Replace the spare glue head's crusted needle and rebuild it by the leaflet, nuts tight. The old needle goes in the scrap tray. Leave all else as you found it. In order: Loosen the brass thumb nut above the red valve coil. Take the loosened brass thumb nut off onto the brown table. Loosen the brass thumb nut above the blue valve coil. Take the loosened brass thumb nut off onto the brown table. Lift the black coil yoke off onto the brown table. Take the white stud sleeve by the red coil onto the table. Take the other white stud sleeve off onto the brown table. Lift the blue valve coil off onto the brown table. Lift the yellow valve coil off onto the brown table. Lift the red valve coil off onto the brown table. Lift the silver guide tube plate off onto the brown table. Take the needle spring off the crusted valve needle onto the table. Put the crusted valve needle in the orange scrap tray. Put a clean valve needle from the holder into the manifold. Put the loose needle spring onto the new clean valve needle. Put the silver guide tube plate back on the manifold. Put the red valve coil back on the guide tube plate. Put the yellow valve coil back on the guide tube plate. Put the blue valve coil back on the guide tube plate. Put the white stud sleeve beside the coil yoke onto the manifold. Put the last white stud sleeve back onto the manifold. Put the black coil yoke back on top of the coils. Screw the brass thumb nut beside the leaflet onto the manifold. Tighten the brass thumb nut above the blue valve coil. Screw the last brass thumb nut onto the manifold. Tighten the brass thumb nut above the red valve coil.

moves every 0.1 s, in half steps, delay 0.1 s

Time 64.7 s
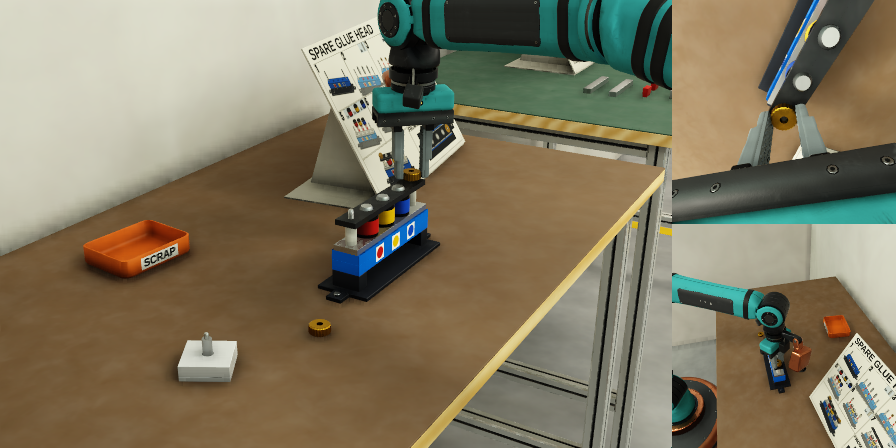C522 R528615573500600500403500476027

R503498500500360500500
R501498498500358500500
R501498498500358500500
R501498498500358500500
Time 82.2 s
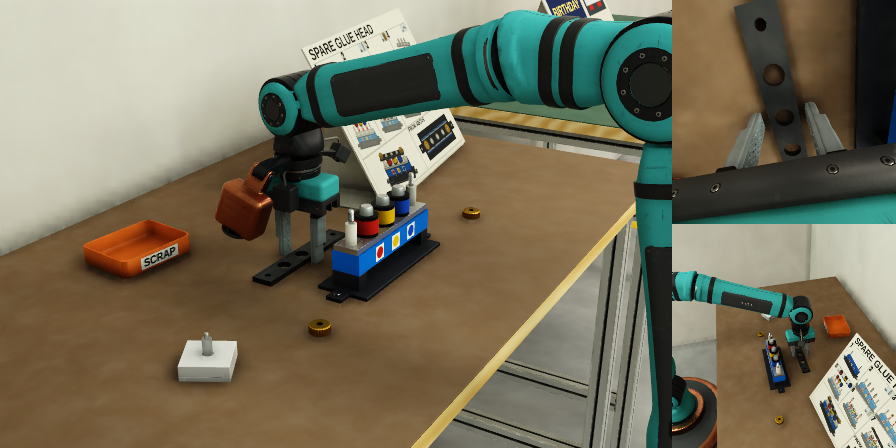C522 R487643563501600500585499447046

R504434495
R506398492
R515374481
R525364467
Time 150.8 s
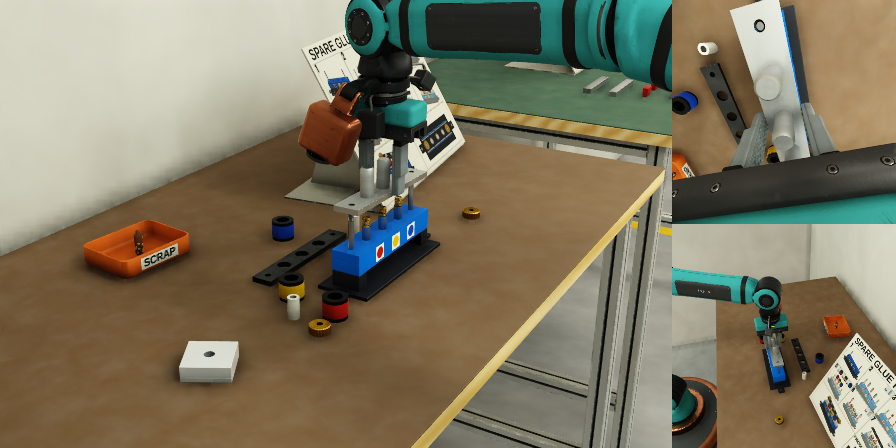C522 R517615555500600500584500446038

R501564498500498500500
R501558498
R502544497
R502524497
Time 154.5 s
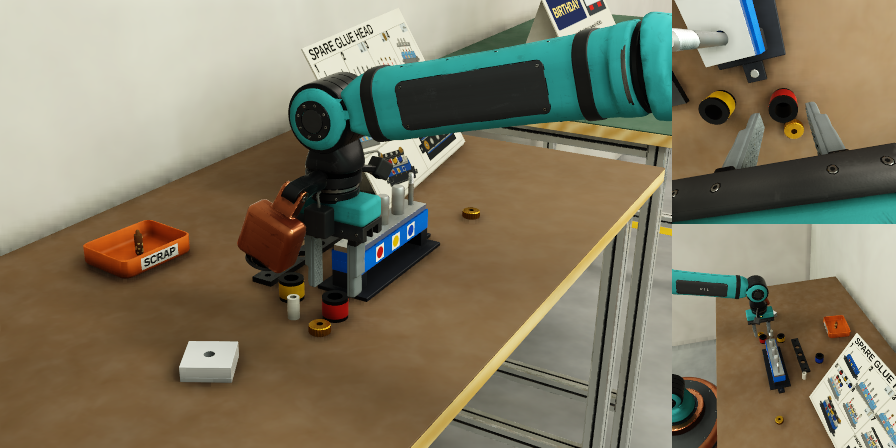C522 R500635517500600500585500447048

R500532500
R501520498
R501508498
hold
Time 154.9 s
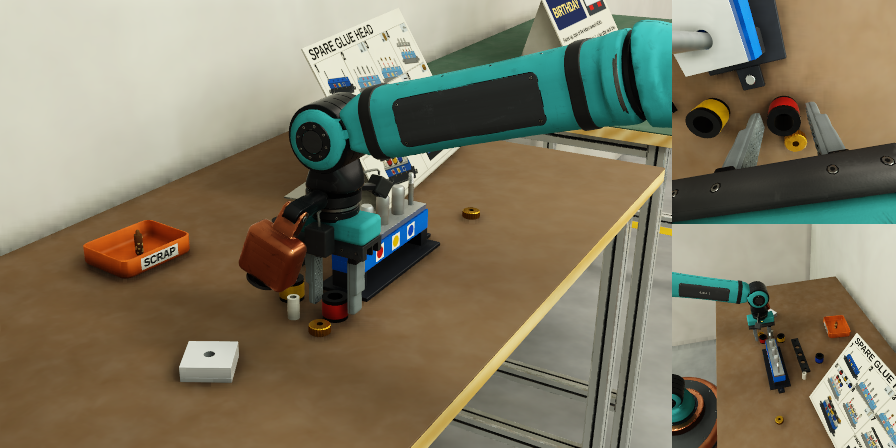C522 R500640517500600500585500447048

hold
R501498498500500500460
R501498498500500500460
R501498498500500500461
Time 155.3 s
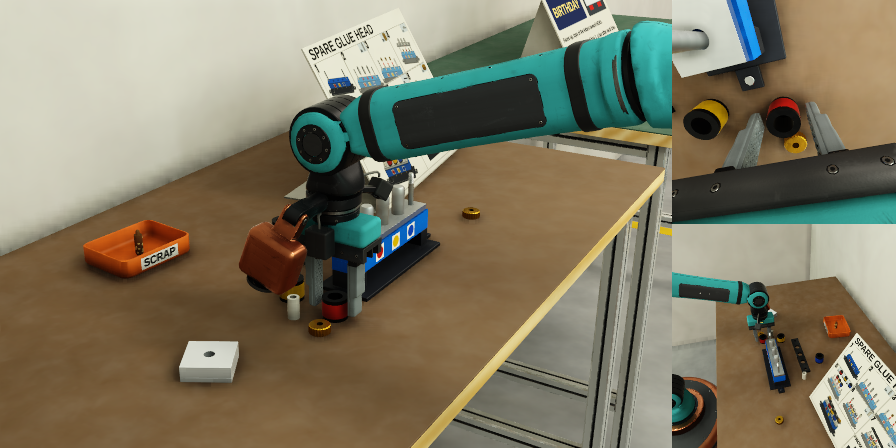C522 R500640517500600500585500447039

hold
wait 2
R503476500
R503450500
R503410502
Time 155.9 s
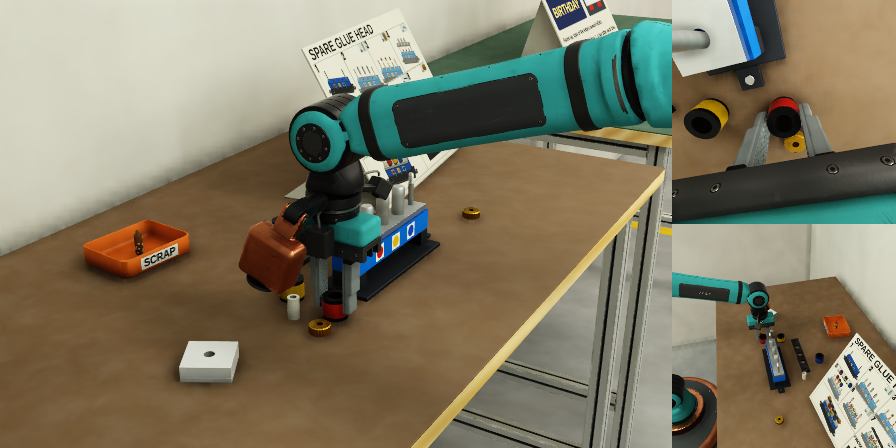C522 R500639517500600500585500447033

R504380505
R506360515
R513358530
R523374555
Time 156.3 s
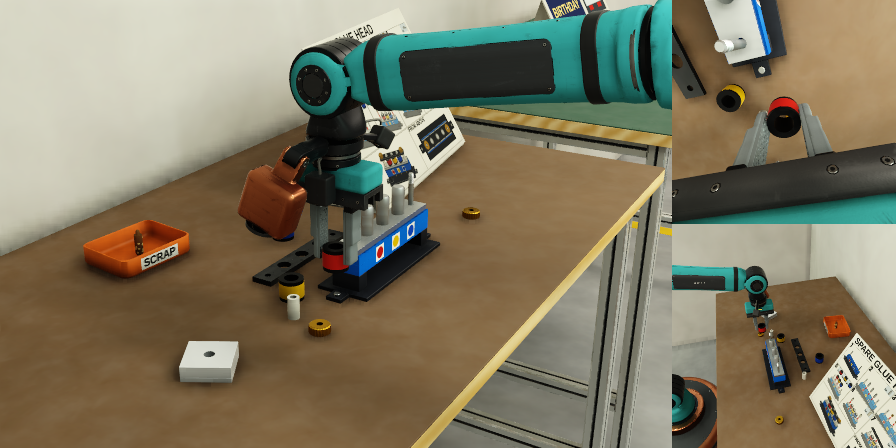C522 R500620519500600500585500447033

R533396583
R542434607
R546468621
R543500608
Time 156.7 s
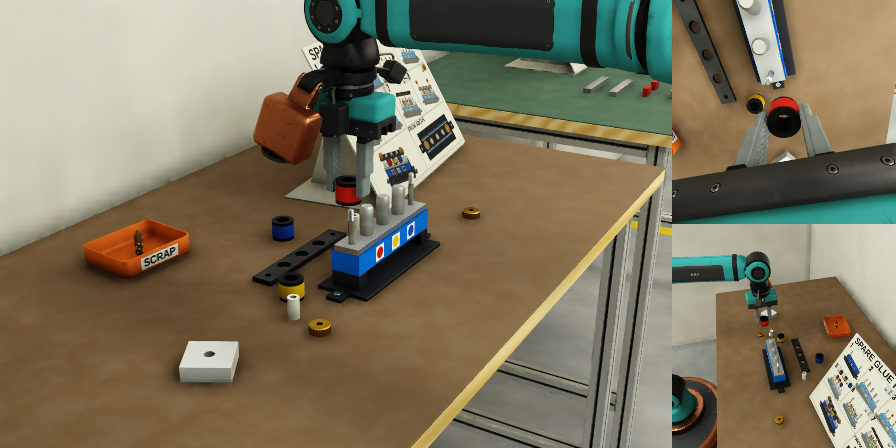C522 R505604532499600499585500447033

R534520584
R523534550
R511542521
R505534506
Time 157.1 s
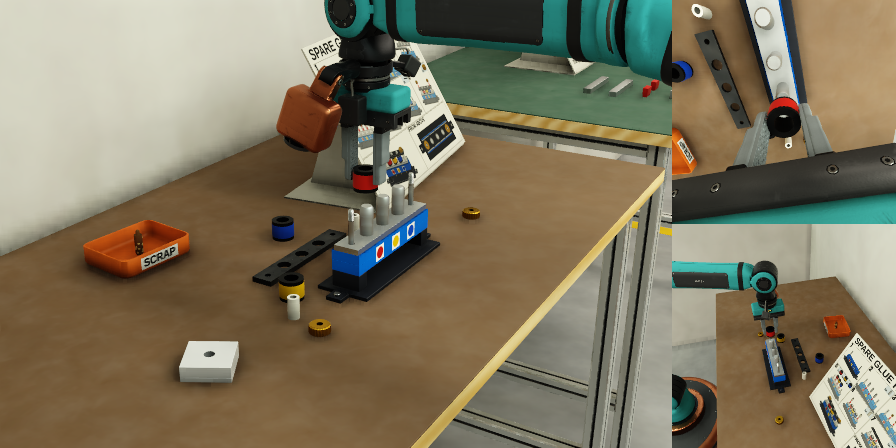C522 R511608546500600500585500447033

hold
hold
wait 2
R500506497
R500514497
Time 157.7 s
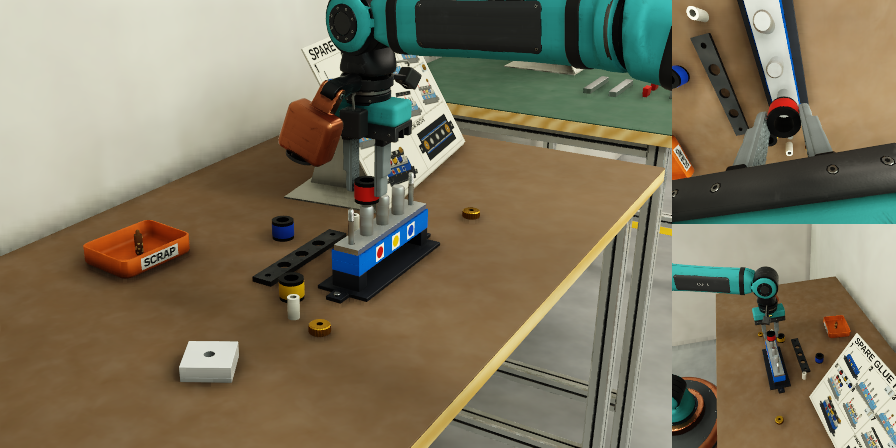C522 R511611546500600500585500447033

R501524498
R501530498
R501542498
R501550498
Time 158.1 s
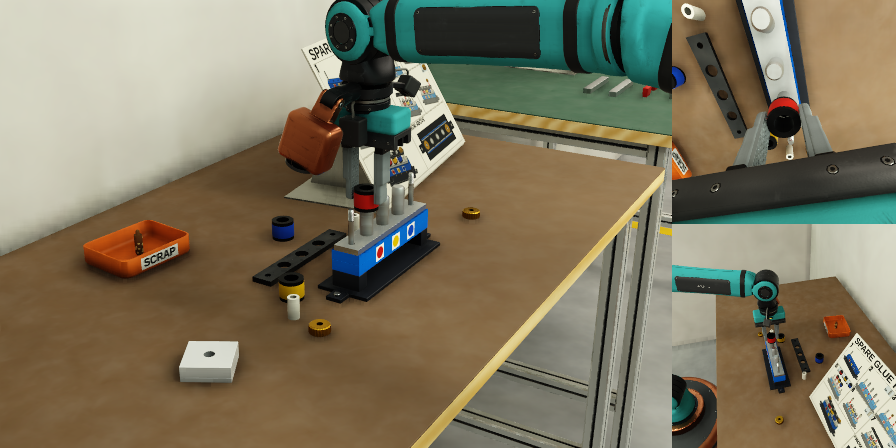C522 R511615546500600500585500447033

R501546498
R501536498
R502518497
hold
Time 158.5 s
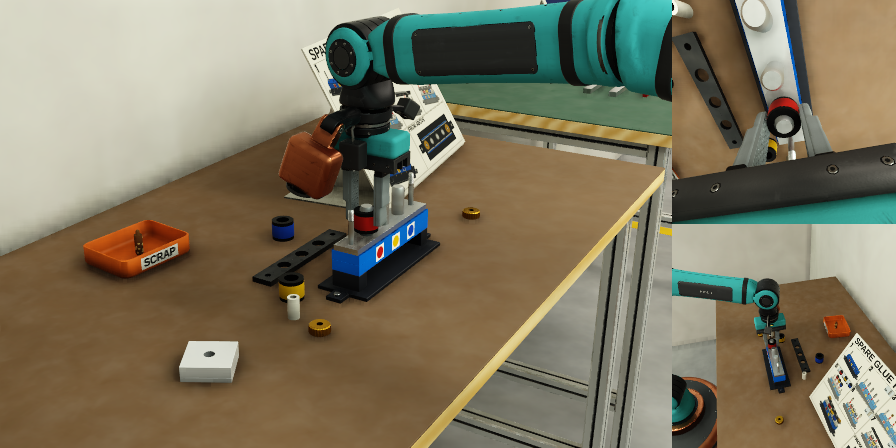C522 R511623546500600500585500447033

hold
hold
hold
R501500498500500500515
hold
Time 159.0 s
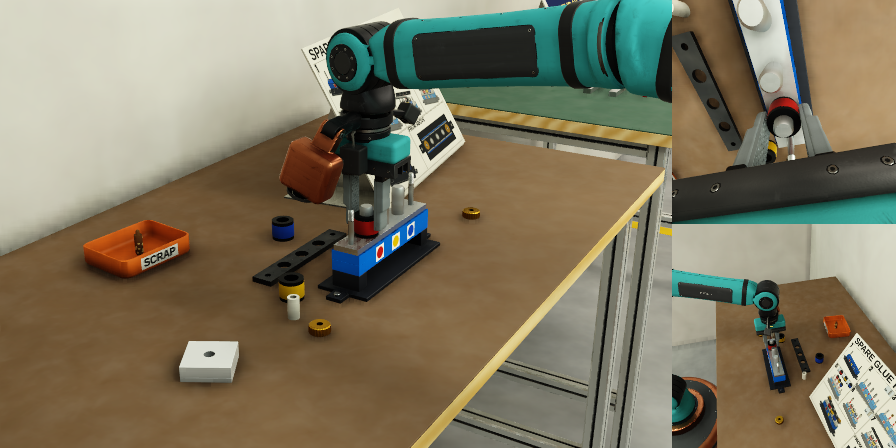C522 R511623546500600500585500447033

hold
hold
R501486498
R501466498
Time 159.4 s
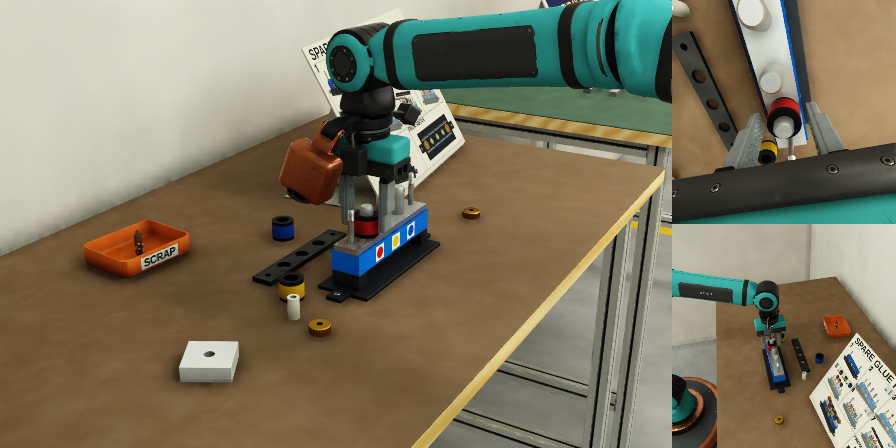C522 R511624546500600500585500447048

R492444494
R475424483
R447428467
R417446450
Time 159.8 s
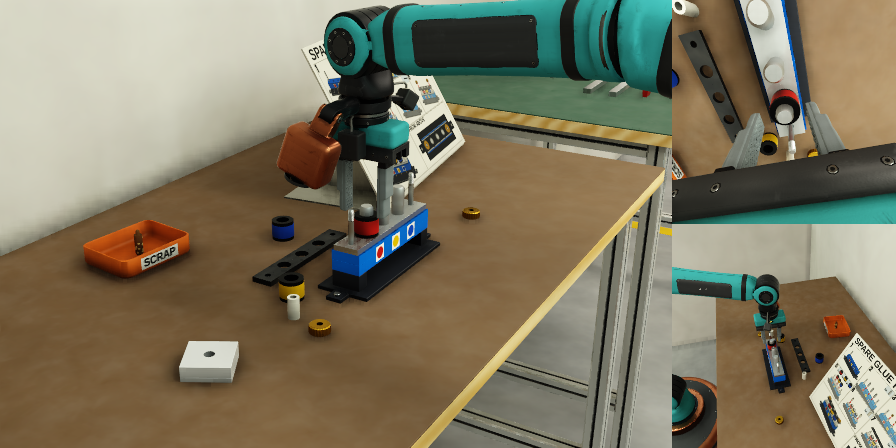C522 R510617545500600500585500447048

R399484438
R393524436
R407566444
R431600458
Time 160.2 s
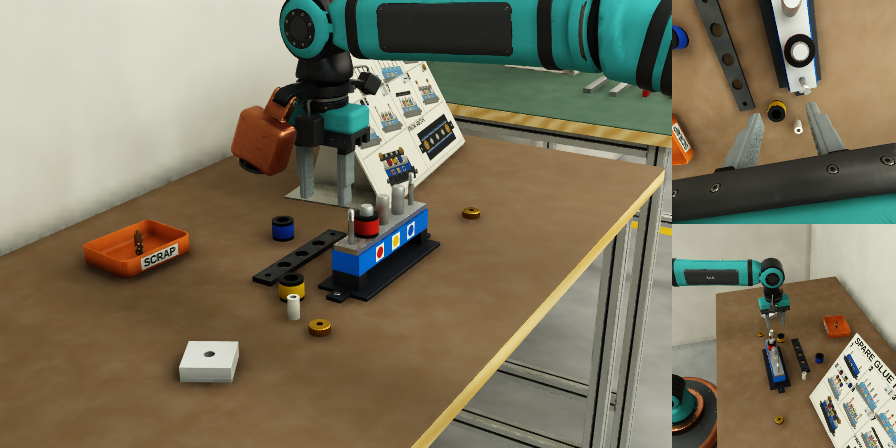C522 R495612537500600500585500447048

R461608473
R481596485
R493566492
R500534497
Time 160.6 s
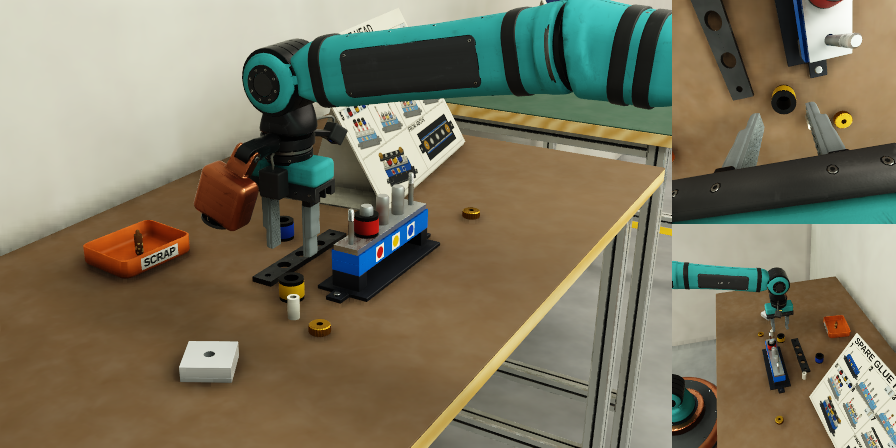C522 R485629532500600500585500447048

R501514498
hold
hold
hold
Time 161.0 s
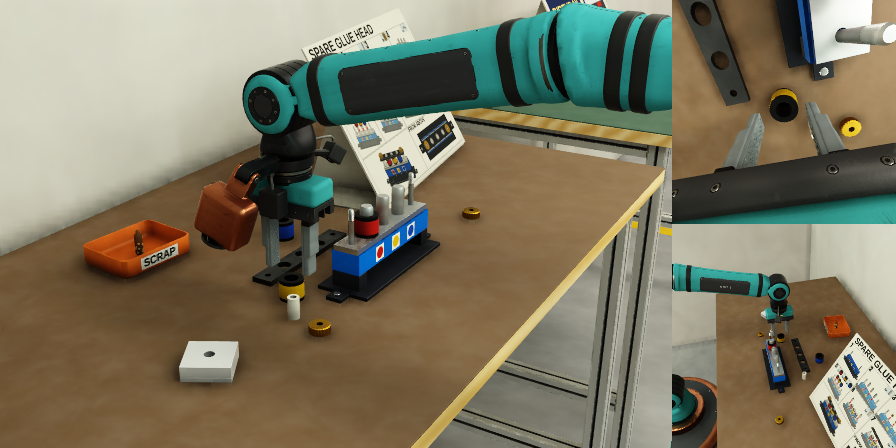C522 R485633531500600500585500447048

R501510498
R501522498
R501534498
R501538498
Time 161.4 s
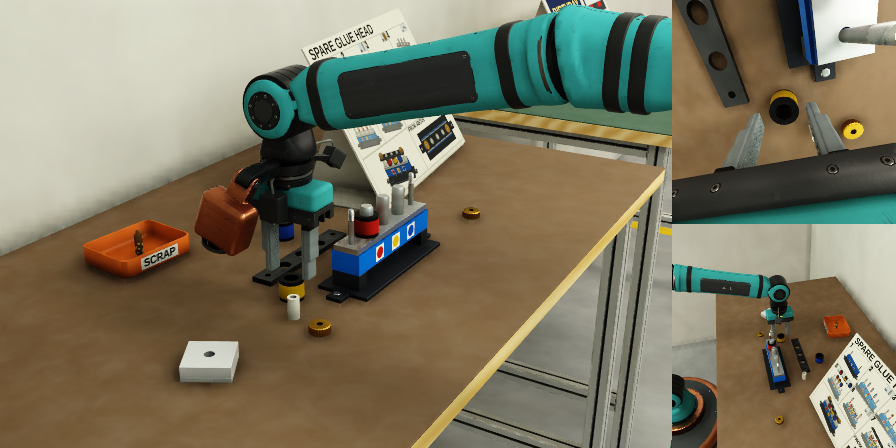C522 R485636531500600500585500447048

R501532498
R501520498
hold
hold
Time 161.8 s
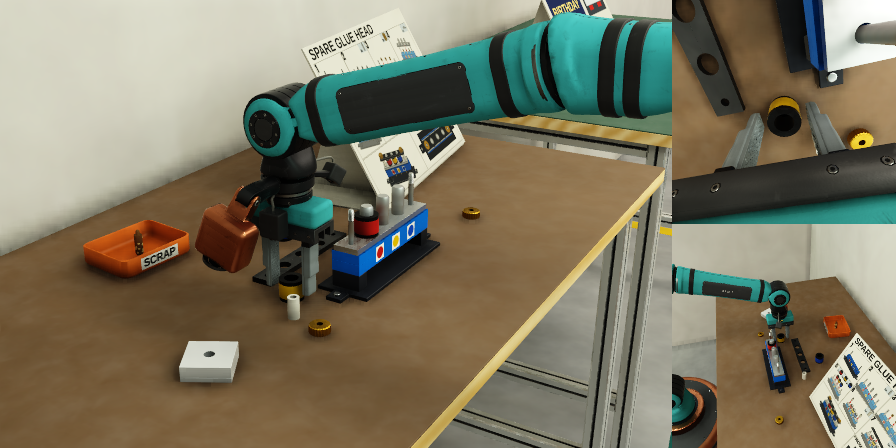C522 R485640531500600500585500447048

hold
R503498500500500500460
R503498500500500500460
R501498498500500500463
hold
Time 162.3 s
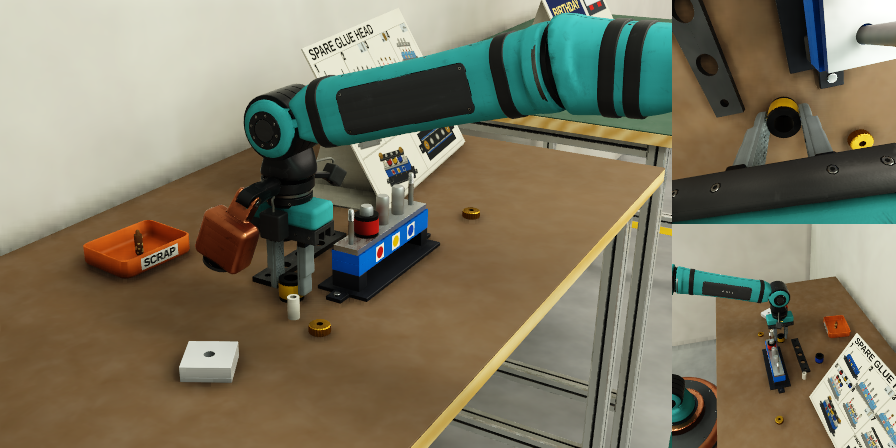C522 R485640531500600500585500447033

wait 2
R503480500
R503458500
R506420502
R509392504
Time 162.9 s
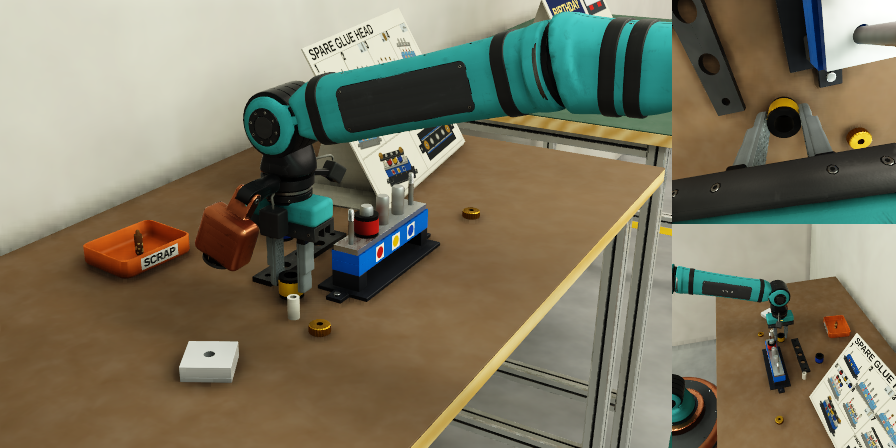C522 R485637531500600500585500447033

R520374513
R533372523
R554386538
R571406552
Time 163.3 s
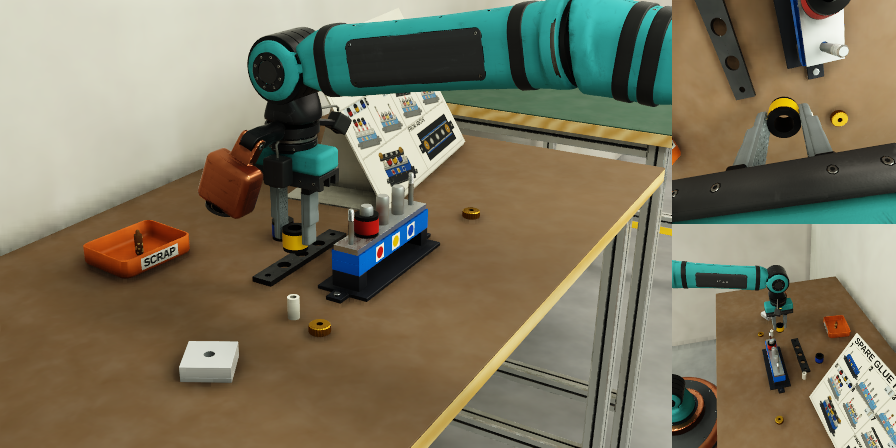C522 R488620533500600500585500447033

R589438565
R602464575
R608488579
R606504578
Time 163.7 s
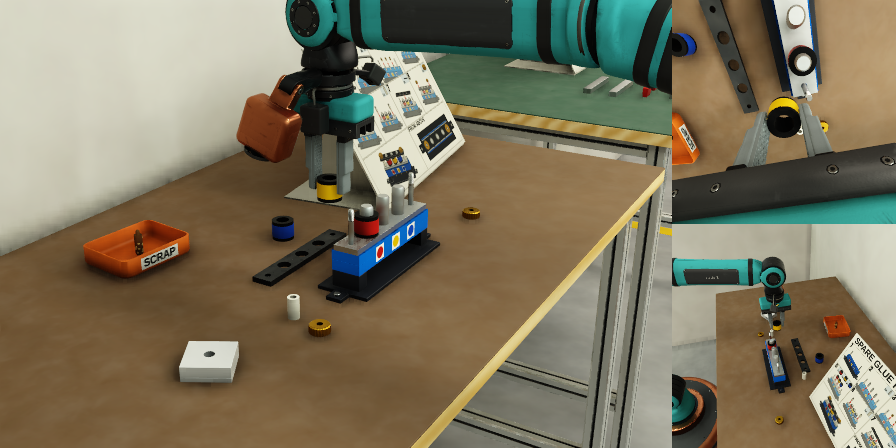C522 R503607545499600499585500447033

R586518563
R560524543
R533520523
hold
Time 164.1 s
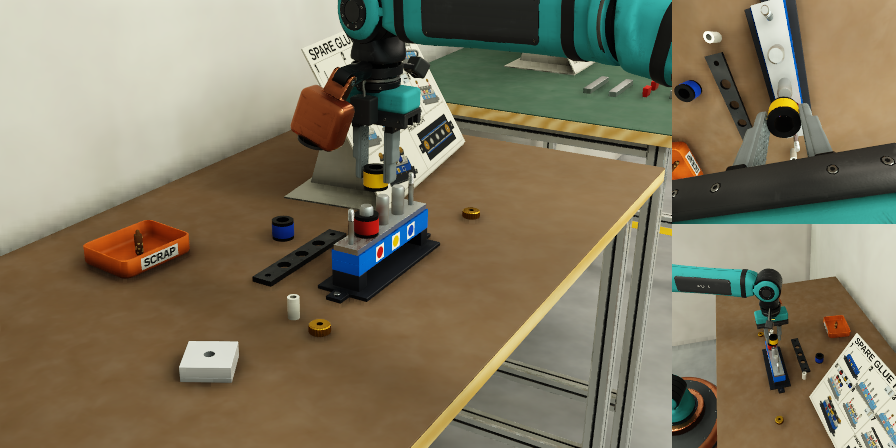C522 R516610555500600499585500447033

hold
hold
hold
R501504498
R501512498
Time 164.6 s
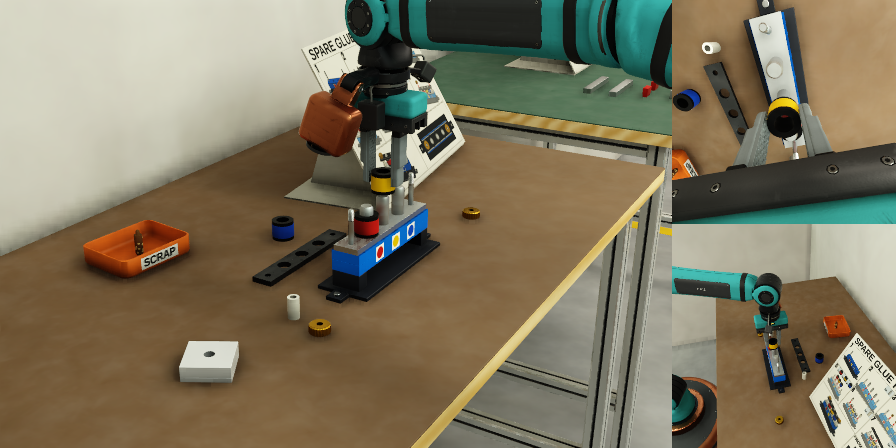C522 R517611556500600500585500447033

R501522498
R500532497
R500542497
R501550498
